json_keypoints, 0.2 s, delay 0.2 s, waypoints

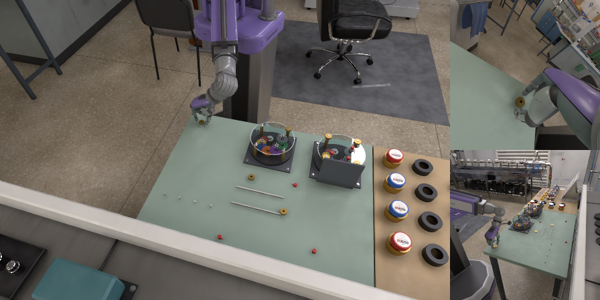R 475 156 21, 0 0 -100, 10 -99 0, 14, tips 15 24 122, 15 71 123, 7 36 87, -9 32 79, -18 32 70. Base. Camera 1114 718 852, -52 -37 -77, -54 84 -4
{"arm": {"points": [474.3, 155.8, 141.5, 473.0, 172.8, 21.5, 476.5, 139.0, 21.5], "thumb": [15.3, 24.2, 121.8], "index": [15.4, 70.5, 122.9], "middle": [6.6, 36.0, 87.0], "ring": [-8.7, 31.5, 78.5], "little": [-18.0, 32.4, 70.2]}, "base": [0.0, 0.0, 0.000]}

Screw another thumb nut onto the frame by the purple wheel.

{"arm": {"points": [475.4, 156.1, 135.5, 473.1, 172.2, 15.5, 476.5, 139.2, 15.6], "index": [15.4, 70.0, 122.9], "middle": [6.5, 35.9, 86.1], "ring": [-8.7, 31.2, 78.3], "little": [-17.8, 32.7, 70.8]}, "base": [-0.1, 0.1, 0.000]}
